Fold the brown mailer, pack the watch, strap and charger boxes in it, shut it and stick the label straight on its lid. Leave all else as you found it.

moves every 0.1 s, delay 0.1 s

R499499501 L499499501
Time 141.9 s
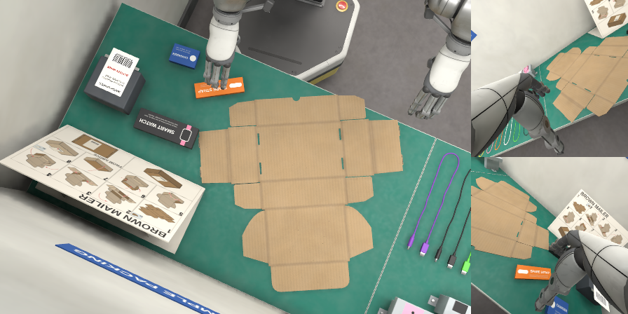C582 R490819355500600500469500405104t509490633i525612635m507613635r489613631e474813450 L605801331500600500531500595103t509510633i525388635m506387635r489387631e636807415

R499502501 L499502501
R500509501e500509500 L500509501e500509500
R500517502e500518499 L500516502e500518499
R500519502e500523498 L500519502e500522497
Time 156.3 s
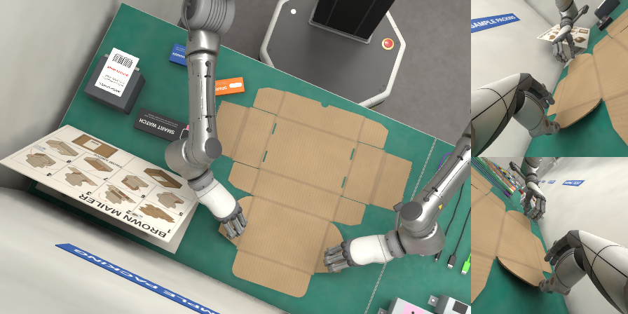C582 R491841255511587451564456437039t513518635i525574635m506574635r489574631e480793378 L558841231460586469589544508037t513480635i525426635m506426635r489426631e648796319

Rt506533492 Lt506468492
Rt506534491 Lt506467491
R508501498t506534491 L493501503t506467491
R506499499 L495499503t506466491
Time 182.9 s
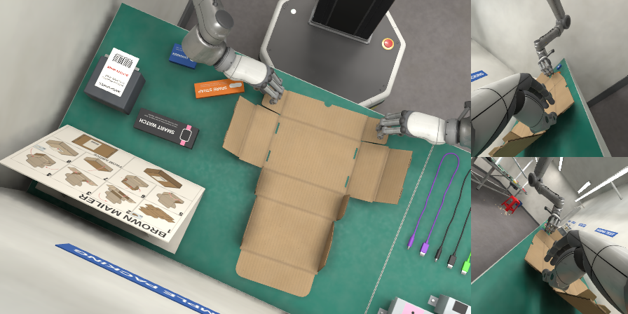C582 R516840341534588466585456471011t518546629i525573635m506574635r489574632e465795448 L597840313453588494585544470011t518454629i525426635m506426635r489426631e703796364

R495519503t498489504 L506519499t498511504
R499513501t495476508 L501514500t495523508
Rt495476507 Lt495524508
R500500501t497485504 Lt497515504
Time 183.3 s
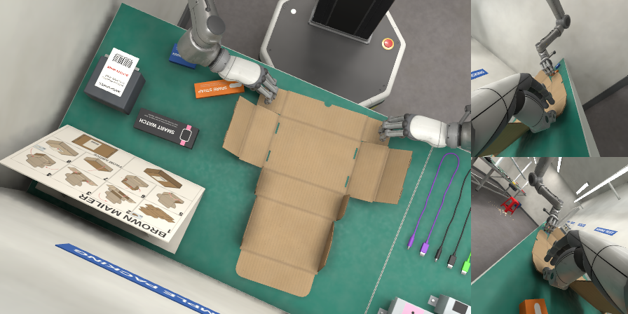C582 R513846342535587466584454471019t517538632i525573635m506574635r489574632e467797449 L599846312451587495584546470019t517462631i525426635m506426635r489426631e703797366

hold
hold
hold
R502500503 L500501504
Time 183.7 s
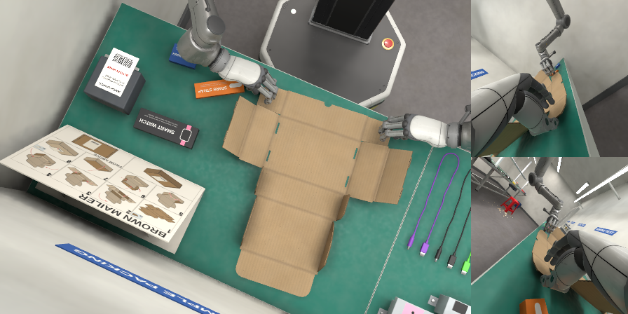C582 R514846342535587466584454471029t515528634i525573635m506574635r489574632e467797449 L599846312451587495584545470029t515472634i525426635m506426635r489426631e703797366

R505501504 L498503507t500501500
R507501503 L495502507
R509500500 L493501506
R508499498 L492499504
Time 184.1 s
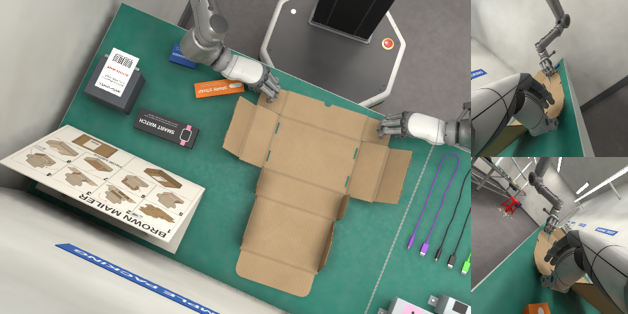C582 R515847343535587466584455471030t515528634i525573635m506574635r489574632e467797450 L598847314451587495584545470030t515473634i525426635m506426635r489426631e703798367

R507498498t500501500 L493498503
R507495498 L493493502t501495500
R507490498t501507499 L493488503t501492499
R508483498499500499500t502511499 L492482503501500502500t502489499
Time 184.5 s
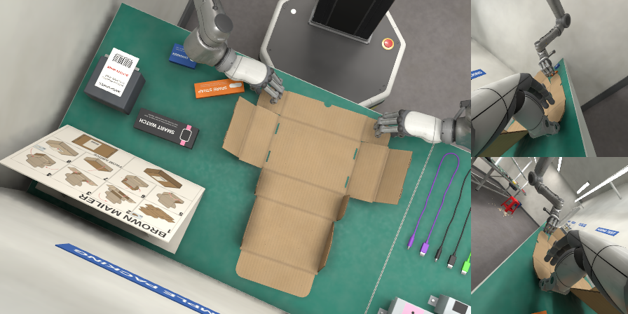C582 R518845342535587466584455470038t513519635i525573635m506574635r489574632e468797449 L596846315452587495584545470038t513481635i525426635m506426635r489426631e702798367

R511478497499500497500t502513498 L490478504501500503500t502486499
R515476496498500495500t503514498 L485476506502500505500t503484498
R519477495498500493500t503515498 L481477507502500507500t503484498
R523481493497500490500t502512498 L478481507503500510500t502489498
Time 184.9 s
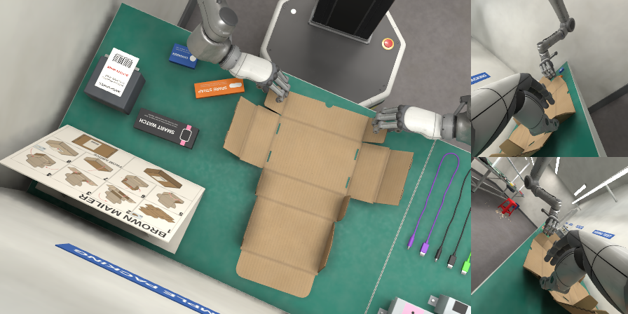C582 R522837341538586465582452471030t515527634i525573635m506574635r489574632e467797449 L591837317448586496583549472028t515471634i525426635m506426635r489426631e702797366

R524485492496500489500t501507499 L477485508503500511500
R525493492495500488500t501503499 L475492509504500512500t500497499
R526500493496500488500t500501500 L475499510504500512500t500500501
R525508493497500490500t500499500 L476507509503500510500t500502501
